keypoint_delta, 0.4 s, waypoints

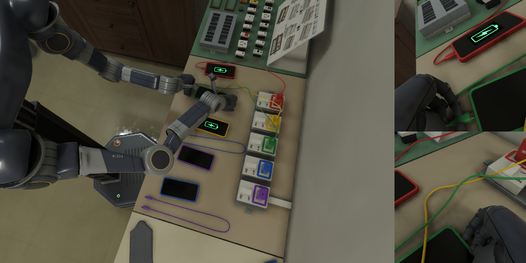R 85 917 509, -22 89 40, 97 17 17, 20, tips 16 23 105, 17 73 108, 7 44 75, -10 40 66, -21 39 59. L -62 924 571, 20 98 -6, -24 -1 -97, 0, tips 17 -35 106, 20 -56 108, 7 -45 63, -10 -44 56, -22 -42 51. Base. Camera 920, -4 93 36, 100 4 0

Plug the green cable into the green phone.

R498511499495499497504501499t495498503i500500500m500500500r500500499l500500500 L504501498501499505499499496t504478486i504520486m500500500r500500500l500500500 B500500500
